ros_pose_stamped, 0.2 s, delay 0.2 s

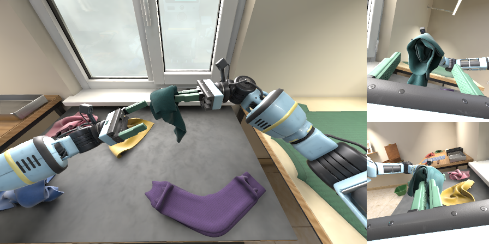R 569 16 409, -18 98 0, 98 18 -1, 8. L 533 126 368, 18 -92 35, -98 -19 1, 106. Base. Head 0 43. Camera 242 0 608, 73 0 -68, 0 -100 0
right_pose: {position: {x: 0.5690, y: 0.0157, z: 0.4088}, orientation: {x: -0.454, y: -0.544, z: -0.450, w: 0.544}}
right_gripper: {position: 0.0076}
left_pose: {position: {x: 0.5334, y: 0.1257, z: 0.3681}, orientation: {x: 0.441, y: -0.359, z: 0.632, w: 0.527}}
left_gripper: {position: 0.1057}
base: {forward: 0.0000, left: 0.0000, turn_left: 0.000}
head: {pan: -0.001, tilt: 0.750}

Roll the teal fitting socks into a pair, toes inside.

right_pose: {position: {x: 0.5690, y: 0.0158, z: 0.4087}, orientation: {x: -0.454, y: -0.543, z: -0.450, w: 0.544}}
right_gripper: {position: 0.0000}
left_pose: {position: {x: 0.5380, y: 0.1043, z: 0.3769}, orientation: {x: 0.441, y: -0.358, z: 0.632, w: 0.527}}
base: {forward: -0.0001, left: 0.0000, turn_left: 0.000}
